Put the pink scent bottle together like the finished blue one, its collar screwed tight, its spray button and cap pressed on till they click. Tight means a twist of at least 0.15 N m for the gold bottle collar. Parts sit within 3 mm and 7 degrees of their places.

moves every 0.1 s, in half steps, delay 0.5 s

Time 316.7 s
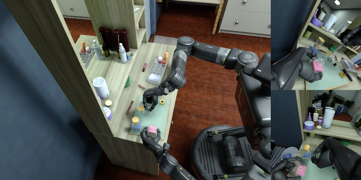C556 R496746380481587455408500539001t515534624i516556626m506544566r490542558l478541553e548722466 L498777368515534593599500484048t516485625i524422625m506422625r490458556l478459551e574762267

hold
hold
hold
hold
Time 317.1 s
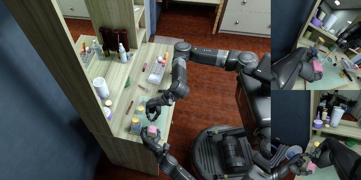C556 R499748370482587454407500536001t515534624i516556626m506544566r490542559l478540553e546723460 L498777368515534593599500484048t516485625i524422625m506422625r490458556l478459551e574762267

R502498504
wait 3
R500502500500500494500
R500508498500500490500
R502516498
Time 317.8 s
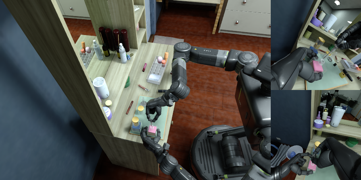C556 R499748371482587453407500536001t515534624i516556626m506544566r490542559l478540553e546723460 L498777368515534593599500484048t516485625i524422625m506422625r490458556l478459551e574762267

R502522500
R502532502
R502538502
R502542502
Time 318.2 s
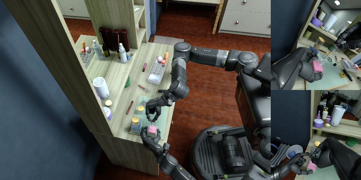C556 R498749370485587453407504536001t515534624i516556626m506544566r490542559l478540553e546723460 L498777368515534593599500484048t516485625i524422625m506422625r490458556l478459551e574762267

R502540502
R502534502500500500500
R502528502
R502520500
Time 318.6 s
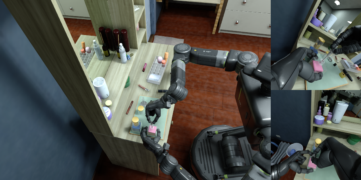C556 R499755370486587453407504536001t515534624i516556626m506544566r490542559l478540553e546726460 L498777368515534593599500484048t516485625i524422625m506422625r490458556l478459551e574762267

R502514500
hold
R502502502
hold
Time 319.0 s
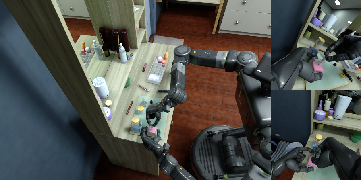C556 R499763370486587453407505536001t515534624i516556626m506544566r490542559l478540553e547731460 L498777368515534593599500484048t516485625i524422625m506422625r490458556l478459551e574762267

hold
hold
R502496500t500503499i500498499
Rt499500500i500499500
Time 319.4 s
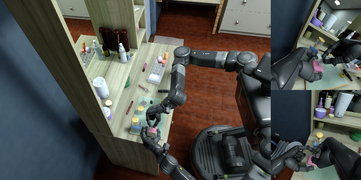C556 R499765370486587453407505536001t515534624i516556626m506544566r490542559l478540553e547732460 L498777368515534593599500484048t516485625i524422625m506422625r490458556l478459551e574762267

Rt500499500i500501500
Rt500498500i500502500
Rt501498500i500502500
R502494502t501497500i500503500
R502482508t500492500i499510500m500500502r500500502l500500502
